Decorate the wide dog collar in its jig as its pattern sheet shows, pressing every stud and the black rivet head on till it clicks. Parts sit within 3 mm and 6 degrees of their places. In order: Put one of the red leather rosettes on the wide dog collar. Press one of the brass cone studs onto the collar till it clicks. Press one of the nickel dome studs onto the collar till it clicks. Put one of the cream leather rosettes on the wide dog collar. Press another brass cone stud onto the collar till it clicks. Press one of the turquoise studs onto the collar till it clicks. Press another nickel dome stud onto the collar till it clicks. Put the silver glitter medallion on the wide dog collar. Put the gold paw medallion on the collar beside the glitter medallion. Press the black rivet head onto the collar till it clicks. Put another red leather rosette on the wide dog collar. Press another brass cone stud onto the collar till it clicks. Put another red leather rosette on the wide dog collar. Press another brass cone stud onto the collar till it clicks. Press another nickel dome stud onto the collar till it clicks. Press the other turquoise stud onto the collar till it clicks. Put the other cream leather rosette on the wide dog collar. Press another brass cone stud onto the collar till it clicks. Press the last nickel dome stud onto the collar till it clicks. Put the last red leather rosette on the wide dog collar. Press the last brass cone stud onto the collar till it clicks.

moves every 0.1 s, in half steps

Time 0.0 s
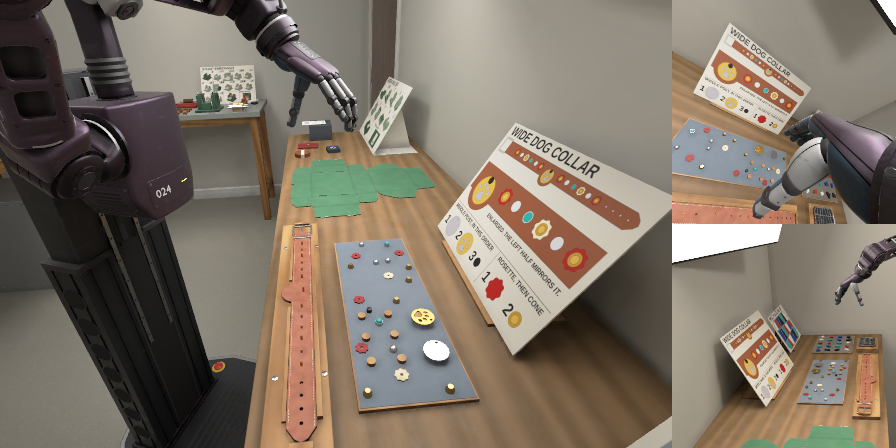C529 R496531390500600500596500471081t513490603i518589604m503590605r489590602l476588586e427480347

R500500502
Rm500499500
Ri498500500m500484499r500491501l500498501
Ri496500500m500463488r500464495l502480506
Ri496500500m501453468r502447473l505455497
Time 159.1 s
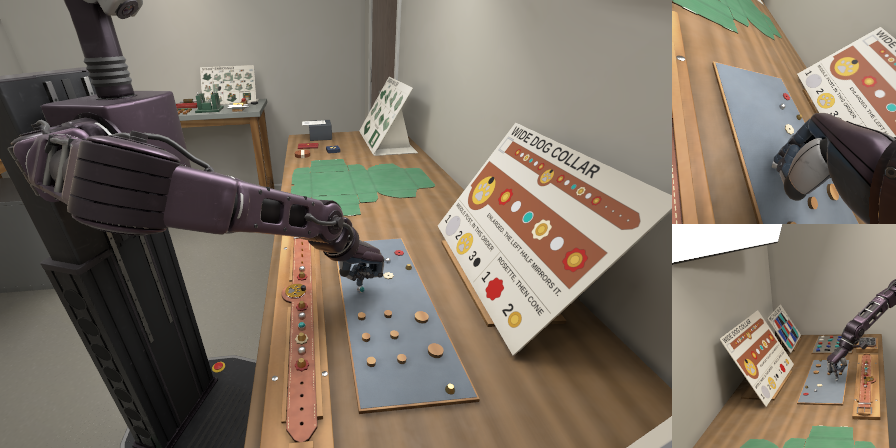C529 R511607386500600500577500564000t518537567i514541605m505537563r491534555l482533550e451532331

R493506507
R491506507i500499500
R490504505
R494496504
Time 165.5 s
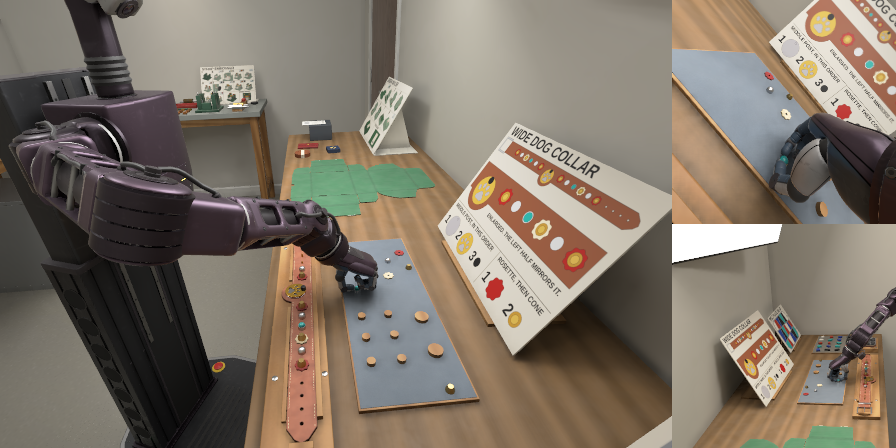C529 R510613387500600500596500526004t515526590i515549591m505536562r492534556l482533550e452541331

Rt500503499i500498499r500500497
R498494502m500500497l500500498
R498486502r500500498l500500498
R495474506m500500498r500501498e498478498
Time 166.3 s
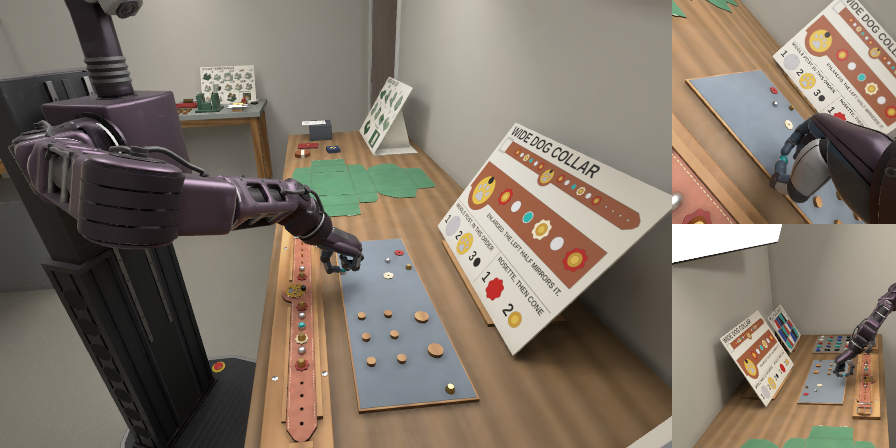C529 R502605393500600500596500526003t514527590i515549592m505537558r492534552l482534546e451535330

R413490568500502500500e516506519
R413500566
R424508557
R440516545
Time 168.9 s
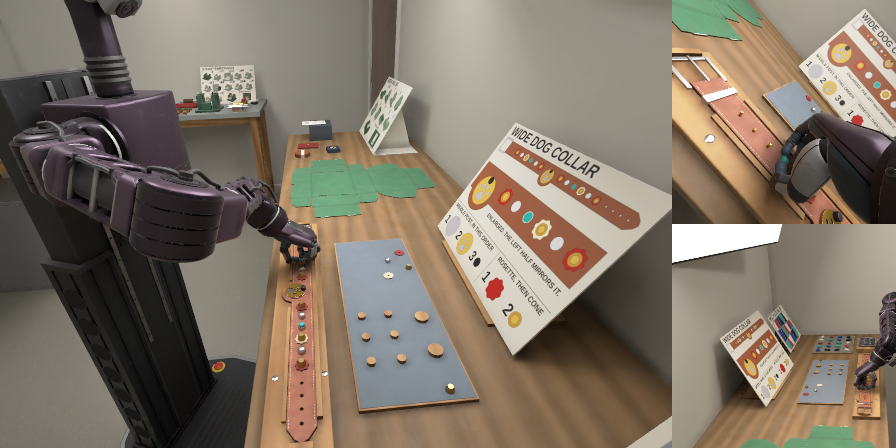C529 R481610409500600500597500525003t514527590i515548591m505537557r492534551l482534546e457544338

R498516502m500500497
R498520500r500500498
R498522500m500501498r500501498l500501499
Rl500501499
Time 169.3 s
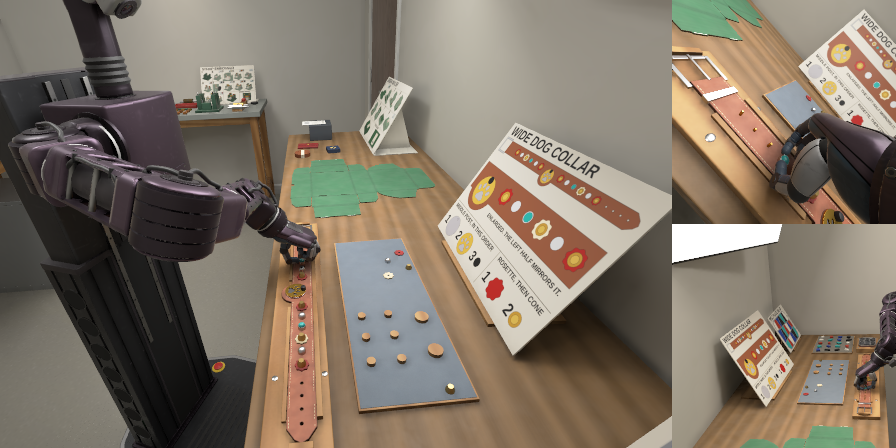C529 R481611409501600500597499525003t514527590i515549591m505537555r492534549l482534544e457545338

hold
hold
R500510502t501510496i502490496
R498500502t500500501i500499500
R498496502t500498500i500502500
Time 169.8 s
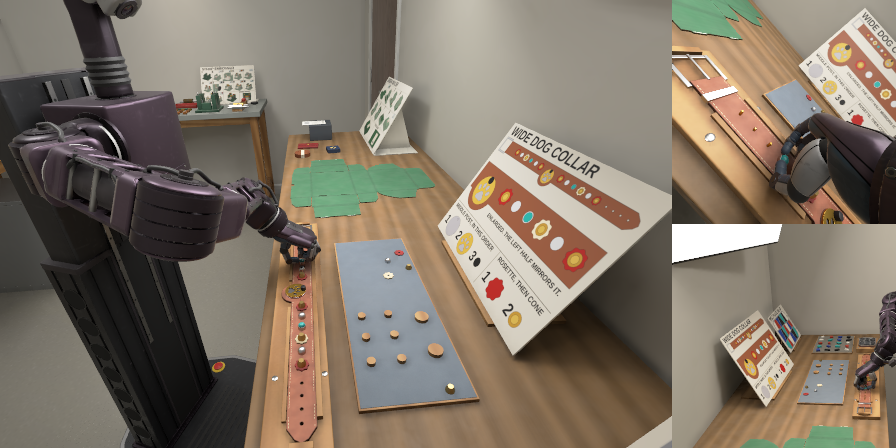C529 R481611409500600500597500525004t515527590i516549591m505538554r492535548l482535543e457545338

R498492502t499496500i499503500
R500482502
R502474502t500496500i499506500m500499503r500499502l500499502
R512472499i499506501m500500505r500498503l501498503
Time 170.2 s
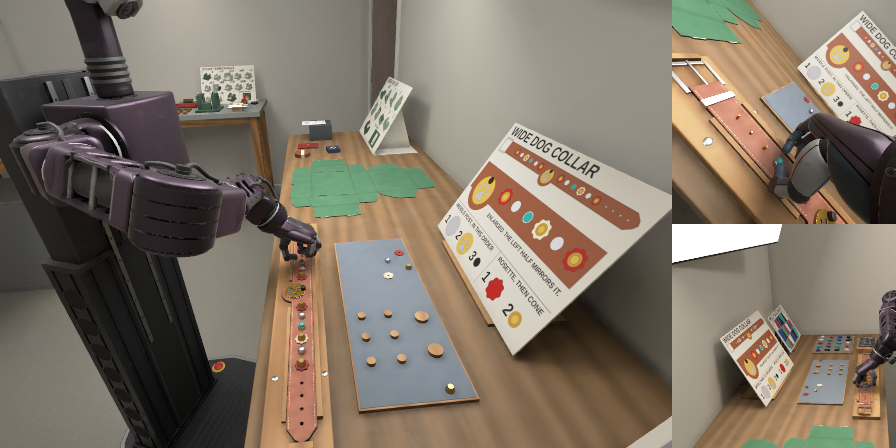C529 R481607409500600500597500525009t514523590i515553591m505537554r492535548l482535544e457542338

R528478496t500498501m500500505r500499505l501498503
R555488489500502500500m500500505l500499504e498476496
R579496483m500499504r500501503l500500503e500480502
R599498480500504500500r500500502e502484504
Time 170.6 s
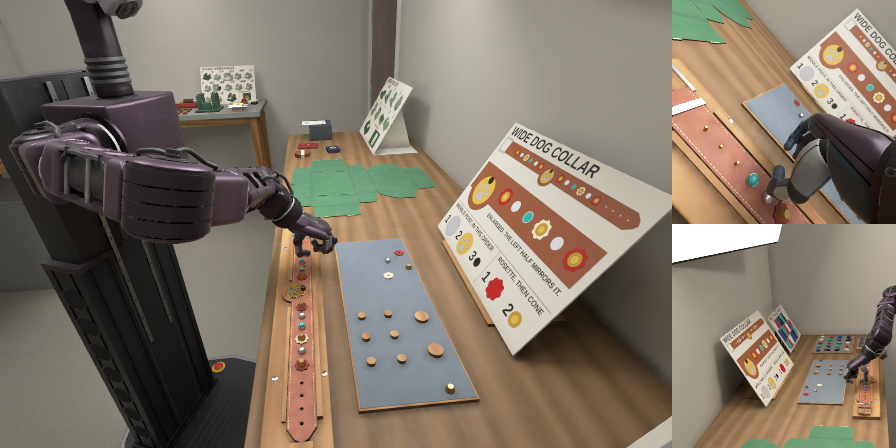C529 R492605406500600500597500524013t514521590i514557592m505537561r492534553l482533548e457538337

R607500479r500500502l500500501e509492515
R609500479e511494517
R607500479500502498500e516500525
R595508480500504498500e516508527
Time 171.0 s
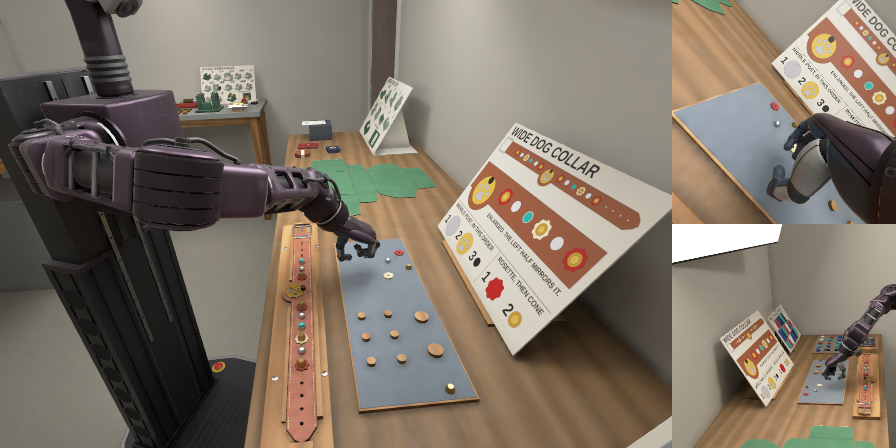C529 R514605401499600500597501523013t514521590i514557592m505536562r492534555l482533549e459536341

R579516483l501500501e519516531
R555522489
R534524493
R514518497
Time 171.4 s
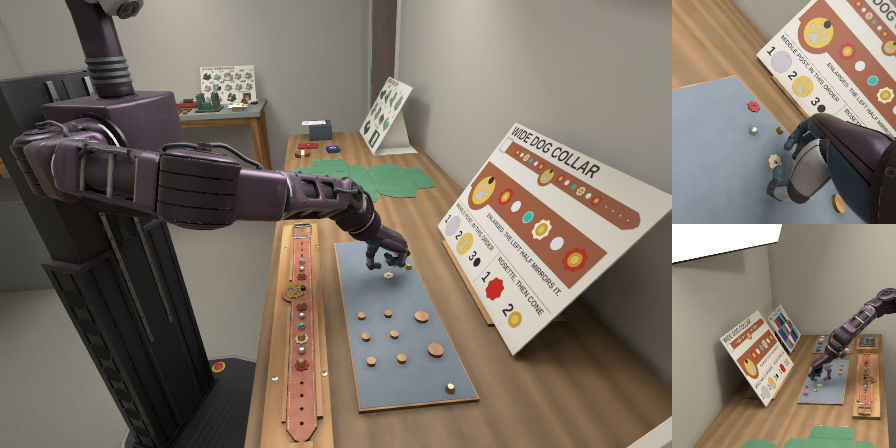C529 R527609398500600500598500521013t514521590i514557592m505536562r492534555l482533550e462540346

R504506502
hold
hold
hold
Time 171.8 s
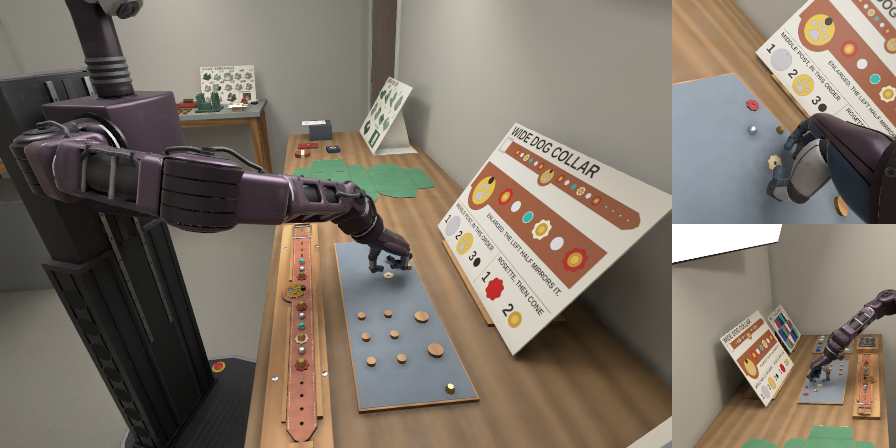C529 R527610398500600500598500521013t514521590i514557592m505536562r492534555l482533550e462541346

R498508502
R498514502
R498516502
R498514502
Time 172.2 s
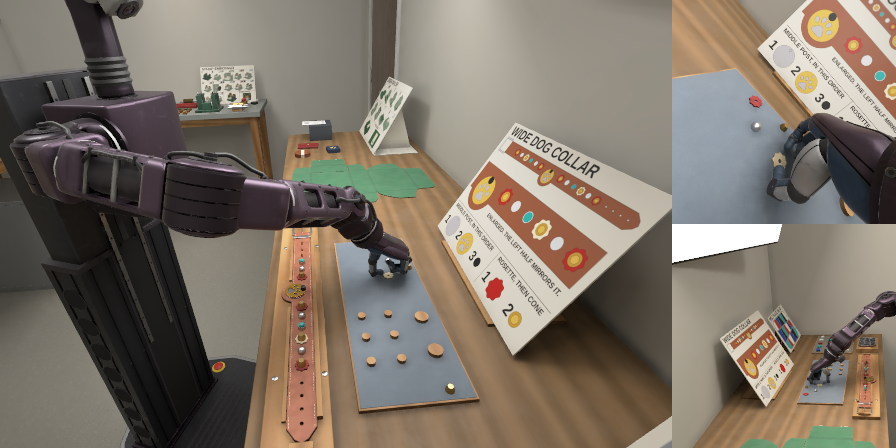C529 R527613398500600500598500521013t514521590i514557592m505536562r492534555l482533550e462542347

R498510502
R498508502t501505500i501495500
hold
R498502502500498500500i500495500
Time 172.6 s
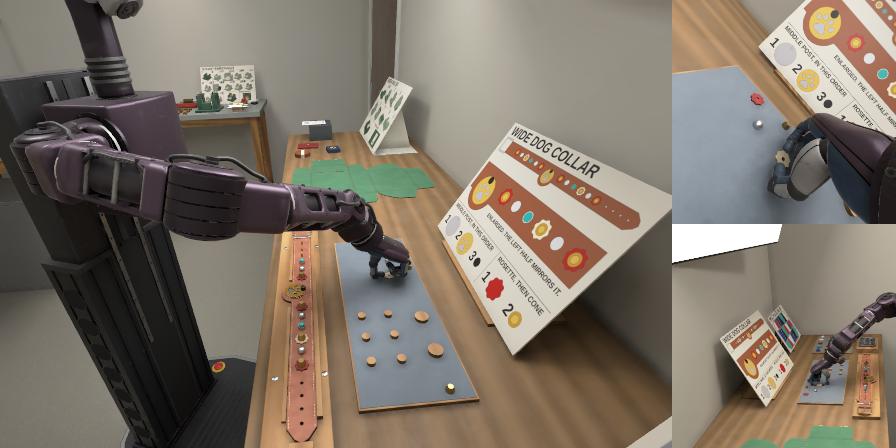C529 R528614398500600500598500521009t514524591i515554591m505536562r492534555l482533550e462543347

Rt500498500i500499500
R498502502498498500500t500500499i500498499m500500499r500500499l500500499
Rt500501499m500500498r500500497l500500498
Rt500502499m500500497
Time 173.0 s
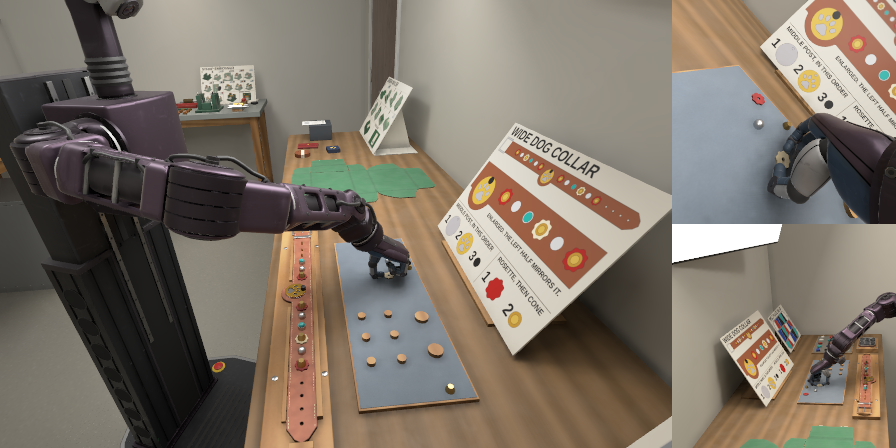C529 R527614398500600499597500523009t514523590i515553591m505536561r492534554l482533549e462543347

Ri500498500l500500498
R498498502m500500498r500501498
R498492502l500501498
R496482502t500502499i500497499m500501499
R489470507500498500500
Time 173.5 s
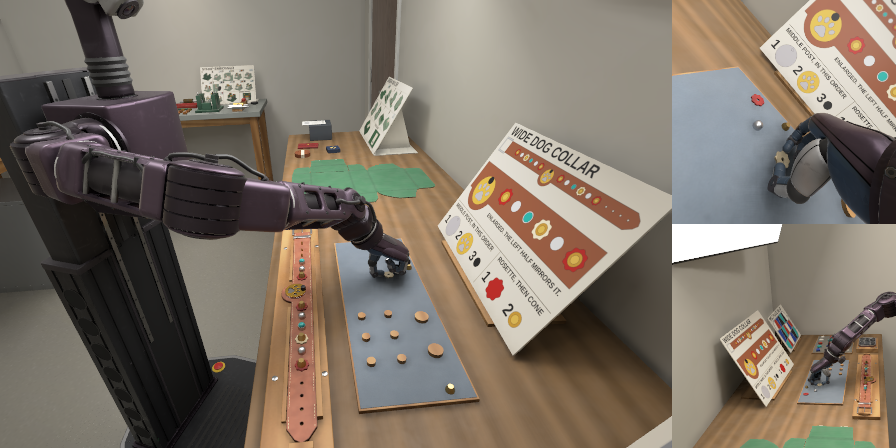C529 R527612398500600499597500523009t514524590i515554592m505536558r492535551l482533546e462542346

R475464510500496500500
R453462518500494500500e488464481
R434466526500490500500
R418478531500488500500
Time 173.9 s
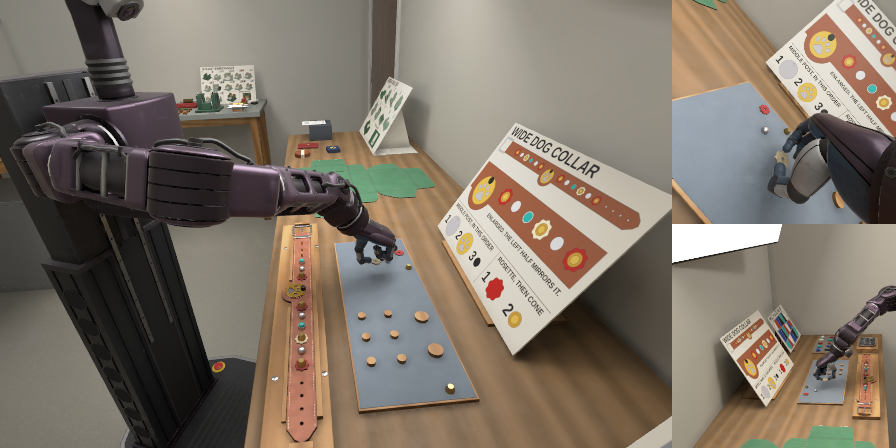C529 R519605401501600499596499527009t515524590i515554592m505537558r492535551l482534546e460537343

R413490533500488502500
R409498534500486502500
R409500534500486502500
R411500534500486502500e495502492
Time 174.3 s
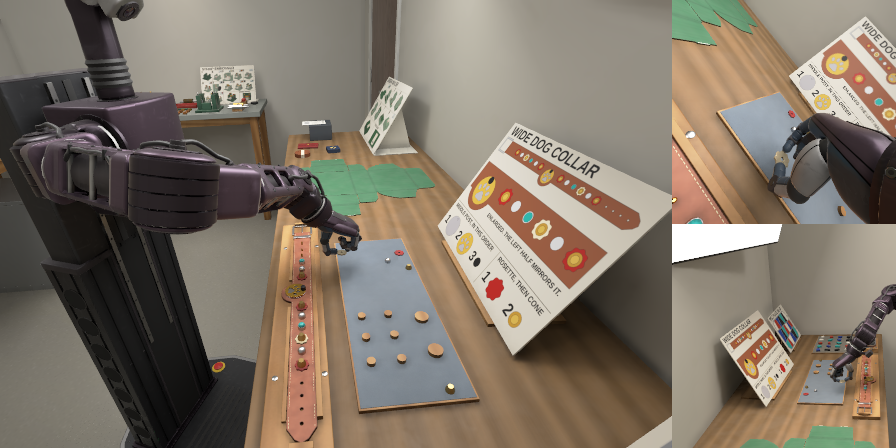C529 R501604407500600500593500536009t515524590i515554592m505537558r492535551l482534546e458537339

R411502534500488500500e500504498
R420508531500488500500e502510502
R434514526500490502500
R453518518498492502500
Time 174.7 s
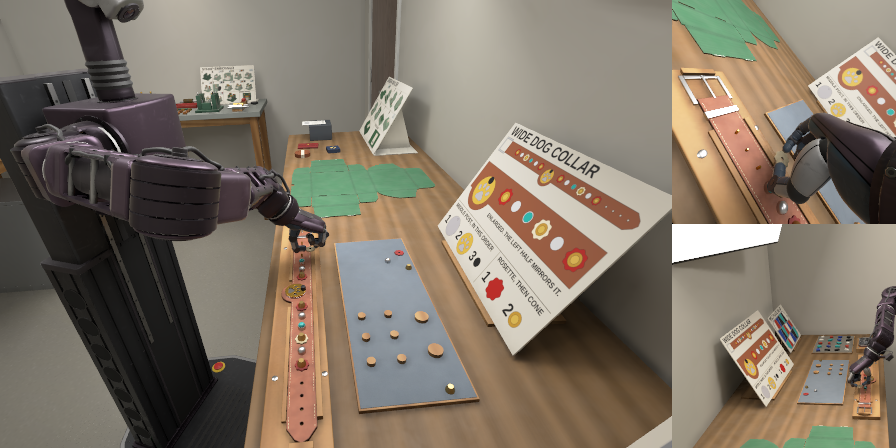C529 R484606413500600500590500543009t515524590i515554592m505537558r492535551l482534546e458539339

R471514512
R483512509
hold
hold
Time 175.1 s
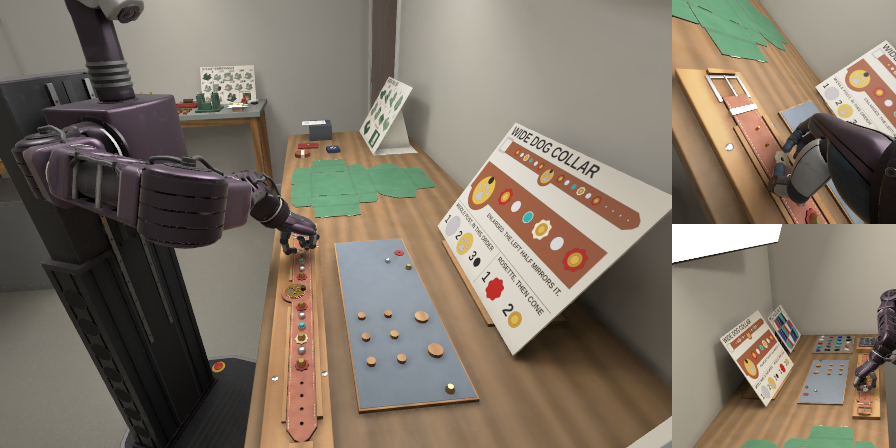C529 R480608415500600500589500545009t515524590i515554592m505537558r492535551l482534546e459542340

hold
R500502500500502500500
R502504500500506500500
R502504502
R500504504
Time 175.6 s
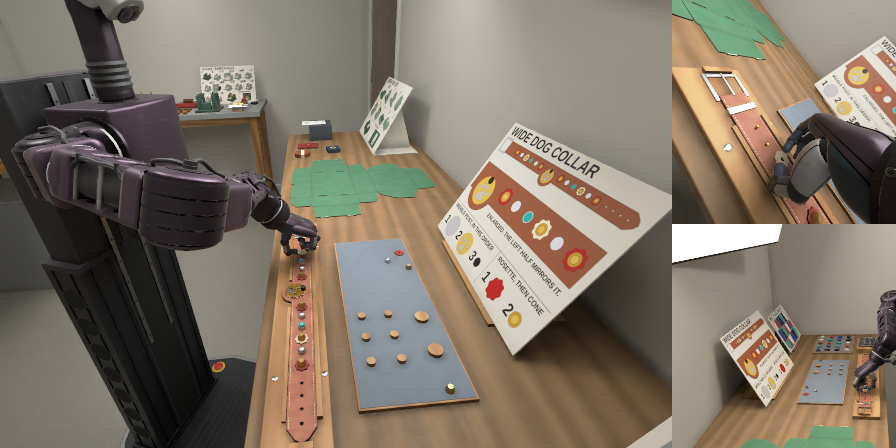C529 R481608415500600500590500543009t515524590i515554592m505537558r492535551l482534546e459542340

R498504502
R498506502
R500506502
R500508502
